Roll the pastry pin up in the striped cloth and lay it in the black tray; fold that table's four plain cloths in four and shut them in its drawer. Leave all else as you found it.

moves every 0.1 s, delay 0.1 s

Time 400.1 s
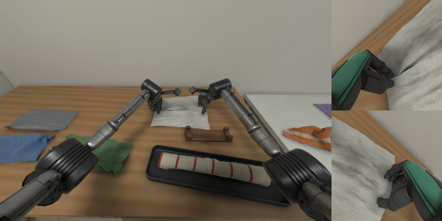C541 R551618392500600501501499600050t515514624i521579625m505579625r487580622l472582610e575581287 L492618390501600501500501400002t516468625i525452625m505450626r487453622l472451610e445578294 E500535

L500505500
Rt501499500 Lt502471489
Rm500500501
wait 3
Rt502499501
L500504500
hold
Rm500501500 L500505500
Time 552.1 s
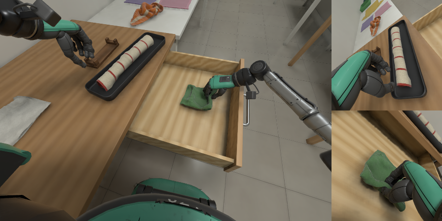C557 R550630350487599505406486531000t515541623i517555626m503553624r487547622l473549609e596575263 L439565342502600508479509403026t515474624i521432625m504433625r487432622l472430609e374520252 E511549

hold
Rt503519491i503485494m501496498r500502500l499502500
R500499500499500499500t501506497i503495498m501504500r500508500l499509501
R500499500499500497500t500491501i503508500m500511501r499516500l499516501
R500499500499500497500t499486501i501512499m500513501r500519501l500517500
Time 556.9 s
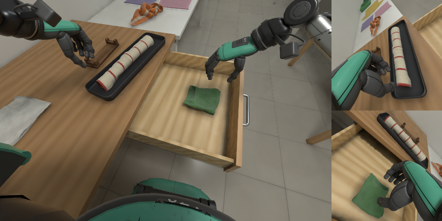C557 R545582338498600501405498531052t515513625i521581625m504581626r488580622l473582609e607558263 L439565342502600508479509403026t515474624i521432625m504433625r487432622l472430609e374520252 E511549

R495474497
R496480498500500501500
R497489498
R499496499
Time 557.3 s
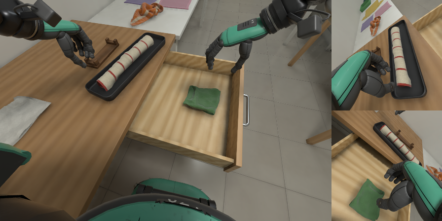C557 R543572337497600502405496531054t515512625i521581625m504581626r488582622l473584609e607556264 L439565342502600508479509403026t515474624i521432625m504433625r487432622l472430609e374520252 E511549

hold
hold
B500500501
B500500506
B500500513
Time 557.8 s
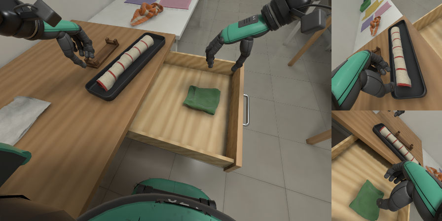C557 R543572336497600501405496531054t515512625i521581625m504581626r488582622l473584609e607556265 L439565342502600508479509403026t515474624i521432625m504433625r487432622l472430609e374520251 E511549

B500500520
B500500527
B500500534
B500500540
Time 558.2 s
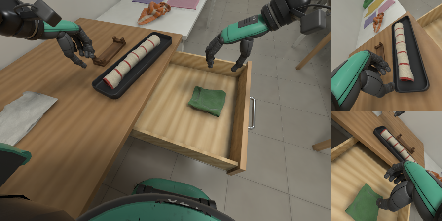C557 R543572336497600501405496531054t515512625i521581625m504581626r488582622l473584609e606556266 L439565342502600508479509403026t515474624i521432625m504433625r487432622l472430609e374520250 E511549

B500500546
B500500552
B499500558
B499500564
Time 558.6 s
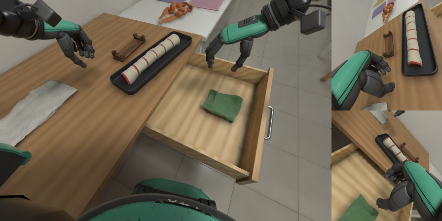C557 R543572336497600501405496531054t515512625i521581625m504581626r488582622l473584609e606556267 L439565342502600508479509403026t515474624i521432625m504433625r487432622l472430609e373520249 E511549

B500500568
B500500572
B500501576
B500501580
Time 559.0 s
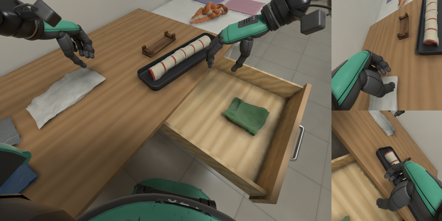C557 R543572336497600501405496531054t515512625i521581625m504581626r488582622l473584609e605556267 L439565342502600508479509403026t515474624i521432625m504433625r487432622l472430609e373520248 E511549

B500500582
B499500584
B499500586
B500500587
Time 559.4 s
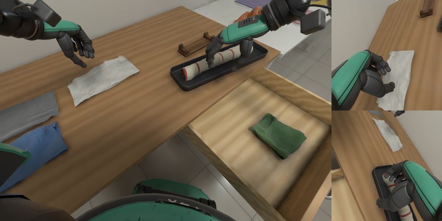C557 R543572336497600501405496531054t515512625i521581625m504581626r488582622l473584609e605556268 L439565342502600508479509403026t515474624i521432625m504433625r487432622l472430609e373520248 E511549

B500500588
B500500588
B499500587
R500499499 B499500586
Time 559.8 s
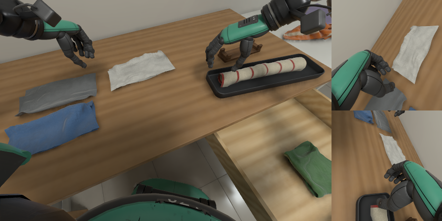C557 R543572336497600501405496531054t515512625i521581625m504581626r488582622l473584609e605556268 L439565342502600508479509403026t515474624i521432625m504433625r487432622l472430609e373520248 E511549

B500501584
B500500582
B500500578
B499500575
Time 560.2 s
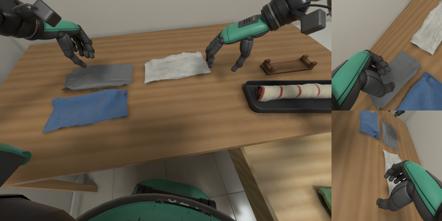C557 R543572336497600501405496531054t515512625i521581625m504581626r488582622l473584609e606556267 L439565342502600508479509403026t515474624i521432625m504433625r487432622l472430609e374520248 E511549

B500500571
B500500567
B500500562
B499501557
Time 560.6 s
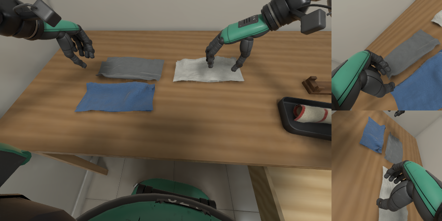C557 R543572336497600501405496531054t515512625i521581625m504581626r488582622l473584609e606556267 L439565342502600508479509403026t515474624i521432625m504433625r487432622l472430609e374520249 E511549

B500500552
B500500546
B500500539
B500500532
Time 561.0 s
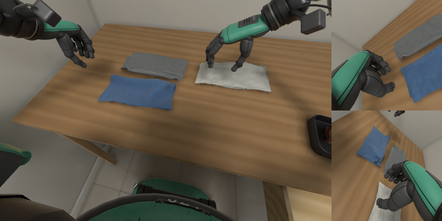C557 R543572336497600501405496531054t515512625i521581625m504581626r488582622l473584609e607556266 L439565342502600508479509403026t515474624i521432625m504433625r487432622l472430609e374520250 E511549

B500500526
B500500519
B500500512
hold
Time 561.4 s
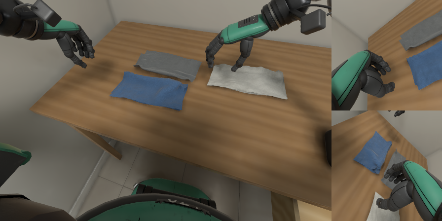C557 R543572336497600501405496531054t515512625i521581625m504581626r488582622l473584609e607556265 L439565342502600508479509403026t515474624i521432625m504433625r487432622l472430609e374520252 E511549

hold
hold
R503501501
R507502502
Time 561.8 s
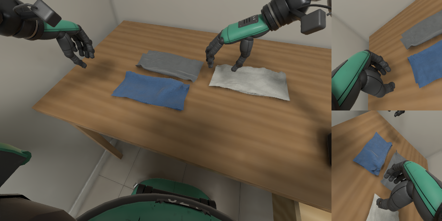C557 R543572336497600501405496531054t515512625i521581625m504581626r488582622l473584609e607556264 L439565342502600508479509403026t515474624i521432625m504433625r487432622l472430609e374520252 E511549

R513504504
R517505505
R521507507500500499500
R524508508
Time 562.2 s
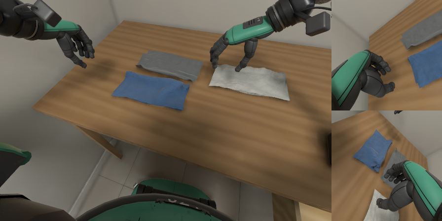C557 R549574338497600501405496531054t515512625i521581625m504581626r488582622l473584609e608556263 L439565342502600508479509403026t515474624i521432625m504433625r487432622l472430609e374520252 E511549

R527509509
R530510509500500499500
R531510510
R530510510499500499500
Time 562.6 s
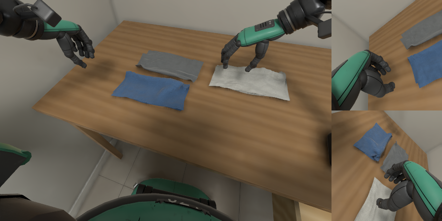C557 R561578342498600501405498531054t515512625i521581625m504581626r488582622l473584609e609556262 L439565342502600508479509403026t515474624i521432625m504433625r487432622l472430609e374520252 E511549

R529511510
R528512509
R526515509500501499500
R523519508
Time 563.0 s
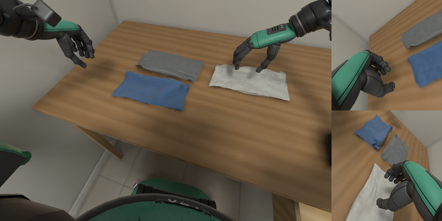C557 R573583346498600500405498531054t515512625i521581625m504581626r488582622l473584609e609556262 L439565342502600508479509403026t515474624i521432625m504433625r487432622l472430609e374520252 E511549

R518523506
R513524505
R507521503
R504518501
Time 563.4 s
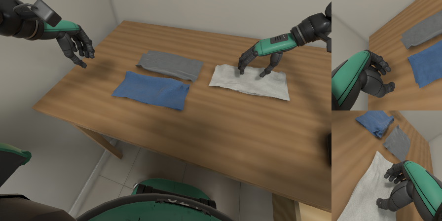C557 R580593349499600500405499532054t515512625i521581625m504581626r488582622l473584609e608558262 L439565342502600508479509403026t515474624i521432625m504433625r487432622l472430609e374520252 E511549

R502514500
R501511500
hold
hold
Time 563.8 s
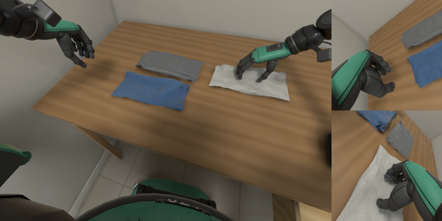C557 R581598349499600500405499532054t515512625i521581625m504581626r488582622l473584609e607560262 L439565342502600508479509403026t515474624i521432625m504433625r487432622l472430609e374520252 E511549

hold
R500500500
hold
R500501500
R500502500
R500504500
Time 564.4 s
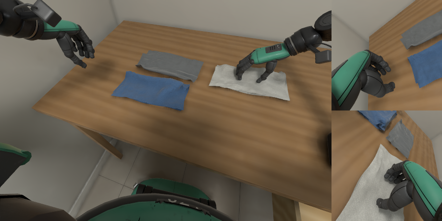C557 R581599349499600500405499532054t515512625i521581625m504581626r488582622l473584609e607560262 L439565342502600508479509403026t515474624i521432625m504433625r487432622l472430609e374520252 E511549

R500504499
R500504499
R500503500
R500504500
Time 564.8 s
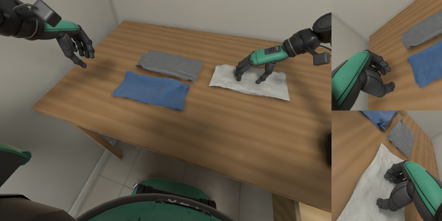C557 R581600349499600500405499532054t514512625i521581625m504581626r488582622l473584609e607561262 L439565342502600508479509403026t515474624i521432625m504433625r487432622l472430609e374520252 E511549

Rt501500500
hold
Rm500501500
hold
hold
Rt501500499
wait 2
Rt501501500
Ri499501500
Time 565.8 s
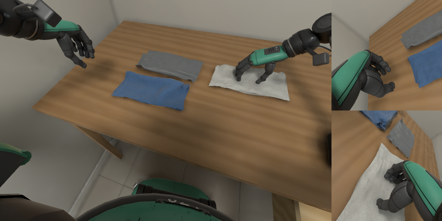C557 R581600349499600501405499532055t515512624i521581625m504581625r488582622l473584609e607561262 L439565342502600508479509403026t515474624i521432625m504433625r487432622l472430609e374520252 E511549

hold
Rt502501501
R500504500m500501500
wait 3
Rt500506500i501495500m500495500r500494500l500494500
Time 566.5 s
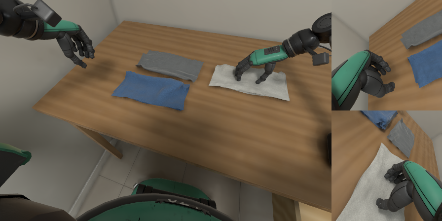C557 R581600349499600501405499532055t515512624i520582625m504582625r488582622l473584609e607561262 L439565342502600508479509403026t515474624i521432625m504433625r487432622l472430609e374520252 E511549

R500504499500500501500t500511500i501489500m500489500r500489500l500489500
Rt500512500i500488500m500488500r500488500l500488500
Rt500512500i500488500m500488500r500488500l500488500
Rt501511500i500495500m500495500r500494500l500495500
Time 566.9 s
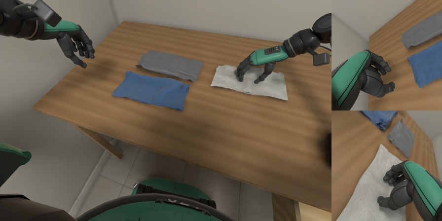C557 R581600349499600501405499532035t514520625i521570625m504569625r488568622l473570609e607561262 L439565342502600509479509403026t515474624i521432625m504433625r487432622l472430609e374520252 E511549

R500504500t501510500i500495500m500495500r500496500l500496500
Rt501506499i500496500
Rt501503499i500499500m499500500r500498500l500497500
Rt501512497i500495498m500498499r500495500l500494500
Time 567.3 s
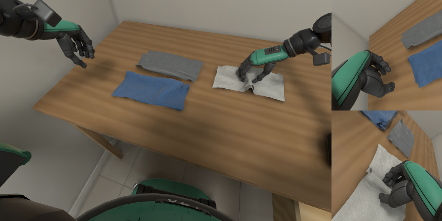C557 R581600349499600501405499532024t515526624i521565626m504565625r488564622l473566609e607561262 L439565342502600508479509403026t515474624i521432625m504433625r487432622l472430609e374520252 E511549

Rt502520494i499491497m500495498l500495500
R500503500t503524492i499488496m501494498
Rt502515495i500492498
R500502500t501506498i500495499m500498500r500498500l500499500
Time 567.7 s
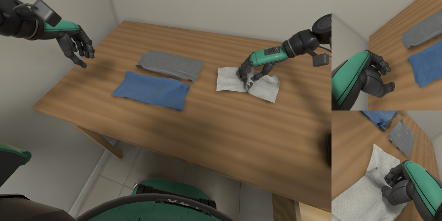C557 R580600349498600501405498532001t516543620i521559623m504560623r488560622l473561609e607561262 L439565342502600508479509403026t515474624i521432625m504433625r487432622l472430609e374520252 E511549

R500503500t500502500i500496499m500499500
Rt500499501i500498500m500499500r500497500l500498500
Rt499497502i500499501m500500501l500498500
Rt499496502i500500501l500498500
Rt499496502r500498499l500498500
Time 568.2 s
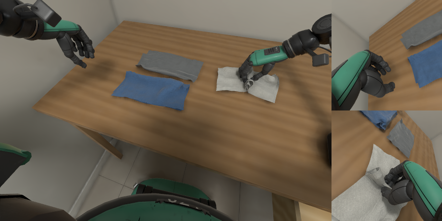C557 R580600349498600501405498532004t516539622i521557624m504559624r488557622l473559609e607561262 L439565342502600508479509403026t515474624i521432625m504433625r487432622l472430609e374520252 E511549

Rm500500501l500498500
Rt500497501r500498500
Rt500496501
Rt500499500i500499500m500499500l500499500
Rt501508497i500495499m500497499
R502503499t502516494i500491497m500495498
R502502499t502519492i500490496m500495498r500499500
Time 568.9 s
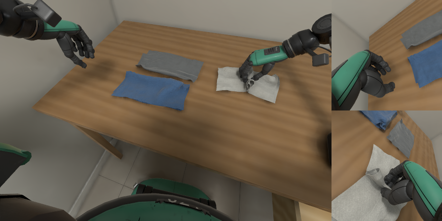C557 R580600349498600501405498532002t516540622i521556624m504557624r487555622l473556609e607561262 L439565342502600508479509403026t515474624i521432625m504433625r487432622l472430609e374520252 E511549

R501502500
Rm500495498l500499500
Ri499489496r500499500
Rt502518492
Rr500498499
Rm500495498l499499500
Ri499488496
R500501500r500499500
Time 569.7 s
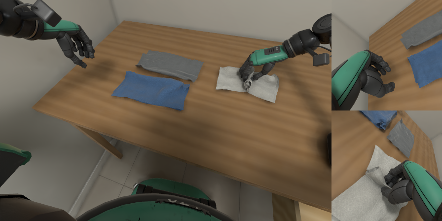C557 R580600349498600501405498532000t516541622i521556625m504556624r487553621l472555609e607561262 L439565342502600508479509403026t515474624i521432625m504433625r487432622l472430609e374520252 E511549

Rm501494498
Rt502519492
Rr500499500l500499500
Ri499488495
R500499500m500494498
R500498500t502520492r500499500
R500495500i498487495
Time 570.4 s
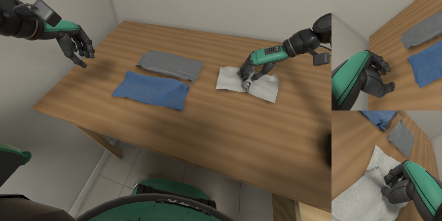C557 R580599349498600501405498532000t516541622i522557625m504556625r487553622l472554609e607561262 L439565342502600508479509403026t515474624i521432625m504433625r487432622l472430609e374520252 E511549

R500490499500499499500r500498500l500499500
R500485499t502520491i499486495m500493497
R499481500
R499478500i499485494
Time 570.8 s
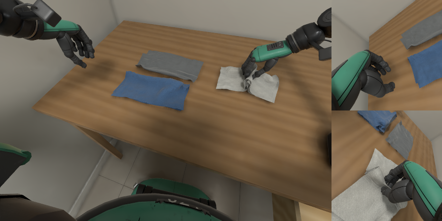C557 R580594349499600501405499531000t516542623i522557626m503555625r487551622l472553609e607559262 L439565342502600508479509403026t515474624i521432625m504433625r487432622l472430609e374520252 E511549

R499476499l500499500
R499475498499500499500
R499475498
R498475499
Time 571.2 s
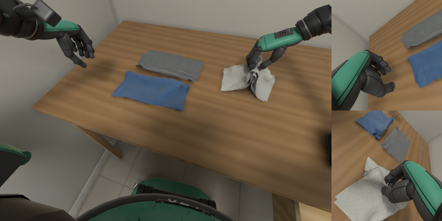C557 R580584348500600500405500531000t515542623i520557626m503555625r487551622l472552609e608555264 L439565342502600508479509403026t515474624i521432625m504433625r487432622l472430609e374520252 E511549

R498474499500501500500
R498474498
R498475497
R497477495
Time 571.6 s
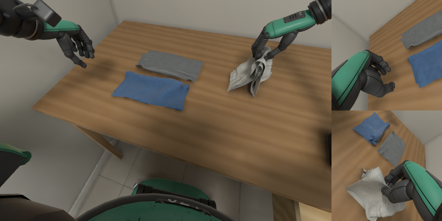C557 R579573347500600500405500532000t515542623i520557626m503555625r487551622l472552609e608552265 L439565342502600508479509403026t515474624i521432625m504433625r487432622l472430609e374520252 E511549

R494480492
R491483490
R487485487500499501500e506496494
R486486485
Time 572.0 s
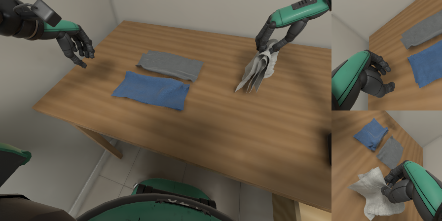C557 R575566343500600500405500531000t515542623i520557626m503555625r487551622l472552609e610550264 L439565342502600508479509403026t515474624i521432625m504433625r487432622l472430609e374520252 E511549

R485487483
R485488483
R484489484500499501500
R483491485
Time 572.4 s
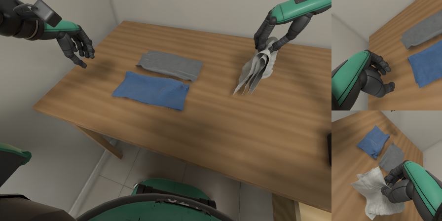C557 R569561337499600500405499531000t515542623i520557626m503555625r487551622l472552609e612550261 L439565342502600508479509403026t515474624i521432625m504433625r487432622l472430609e374520252 E511549

R481493486
R480495487
R479497488500500501500
R478499489
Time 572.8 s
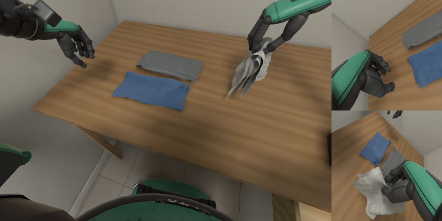C557 R560559331499600500405499530000t515542623i520557626m503555625r487551622l472552609e612551260 L439565342502600508479509403026t515474624i521432625m504433625r487432622l472430609e374520252 E511549

R478500489
R477500489
R477500489500500501500
R477500489
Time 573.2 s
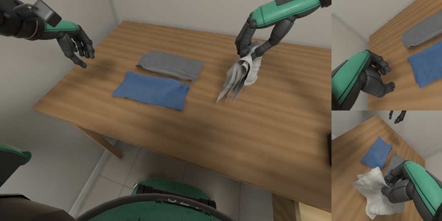C557 R551559327498600500405498530000t515542623i520557626m503555625r487551622l472552609e612552260 L439565342502600508479509403026t515474624i521432625m504433625r487432622l472430609e374520252 E511549

R479500490
R481499491
R484499492500500501500
R487500494
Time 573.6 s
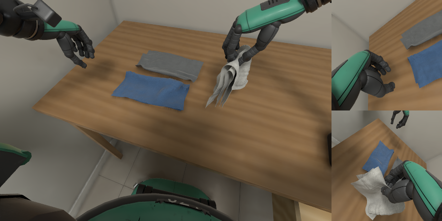C557 R543558323497600501405497530000t515542623i520557626m503555625r487551622l472552609e611553261 L439565342502600508479509403026t515474624i521432625m504433625r487432622l472430609e374520252 E511549

R490500495
R493500497
hold
R499499499
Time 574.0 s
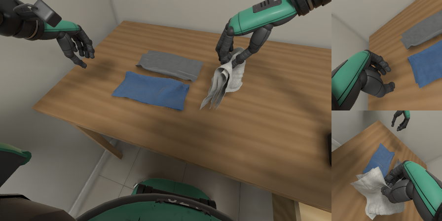C557 R540559322497600501405497530000t515542623i520557626m503555625r487551622l472552609e610554261 L439565342502600508479509403026t515474624i521432625m504433625r487432622l472430609e374520252 E511549

hold
hold
R500500500
hold
hold
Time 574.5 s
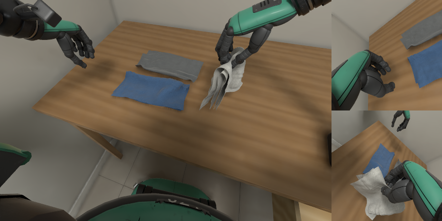C557 R539559322497600501405497530000t515542623i520557626m503555625r487551622l472552609e610554261 L439565342502600508479509403026t515474624i521432625m504433625r487432622l472430609e374520252 E511549

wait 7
B500500496
B500500489
B500500481
B500500475
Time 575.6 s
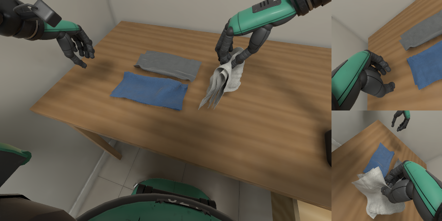C557 R539559322497600501405497530000t515542623i520557626m503555625r487551622l472552609e610554261 L439565342502600508479509403026t515474624i521432625m504433625r487432622l472430609e374520252 E511549

B500500469
B500500462
B500500455
B500500449
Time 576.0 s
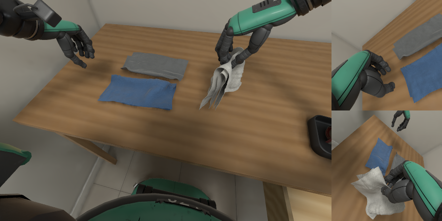C557 R539559322497600501405497530000t515542623i520557626m503555625r487551622l472552609e610554261 L439565342502600508479509403026t515474624i521432625m504433625r487432622l472430609e374520252 E511549

B500499444
B501499439
B501500434
B500500429
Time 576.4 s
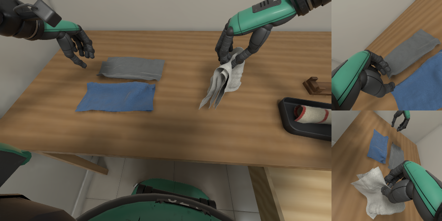C557 R539559322497600501405497530000t515542623i520557626m503555625r487551622l472552609e610554261 L439565342502600508479509403026t515474624i521432625m504433625r487432622l472430609e374520252 E511549

B500500425
B500500422
B500500419
B500499417
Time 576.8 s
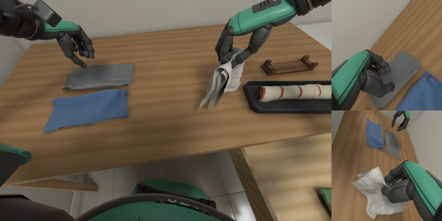C557 R539559322497600501405497530000t515542623i520557626m503555625r487551622l472552609e610554261 L439565342502600508479509403026t515474624i521432625m504433625r487432622l472430609e374520252 E511549

B501499415
B501499413
B500500412
B500500412
